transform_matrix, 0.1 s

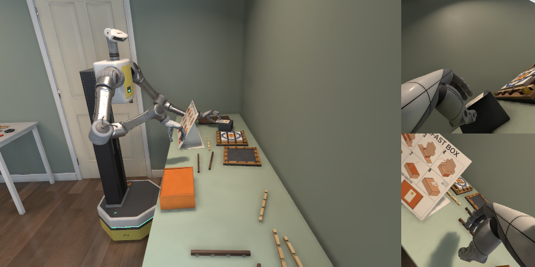R 462 -290 934, 0 0 -100, 97 24 0, 48, tips 13 19 134, 25 83 135, 6 83 135, -12 84 131. L 790 257 861, 76 -31 -57, -53 22 -82, 32, tips 15 -26 134, 25 -75 135, 6 -75 136, -12 -76 131. Base. Camera 590 -1609 1524, 2 92 -39, 100 -3 -2
right matrix: -0.241 0.971 -0.002 0.462 0.971 0.241 -0.001 -0.290 -0.001 -0.002 -1.000 0.934; gripper: 0.048; thumb: 0.013 0.019 0.134; index: 0.025 0.083 0.135; middle: 0.006 0.083 0.135; ring: -0.012 0.084 0.131
left matrix: -0.379 -0.532 0.758 0.790 -0.926 0.216 -0.311 0.257 0.001 -0.819 -0.574 0.861; gripper: 0.032; thumb: 0.015 -0.026 0.134; index: 0.025 -0.075 0.135; middle: 0.006 -0.075 0.136; ring: -0.012 -0.076 0.131
base: 0.000 0.000 0.000

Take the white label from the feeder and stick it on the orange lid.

right matrix: -0.241 0.971 -0.003 0.462 0.971 0.241 -0.003 -0.290 -0.002 -0.003 -1.000 0.934; index: 0.024 0.083 0.135; middle: 0.006 0.082 0.135; ring: -0.012 0.083 0.131
left matrix: -0.377 -0.535 0.756 0.790 -0.926 0.216 -0.309 0.257 0.002 -0.817 -0.577 0.861; gripper: 0.027; thumb: 0.015 -0.030 0.134; index: 0.025 -0.071 0.135; middle: 0.006 -0.071 0.136; ring: -0.012 -0.072 0.131
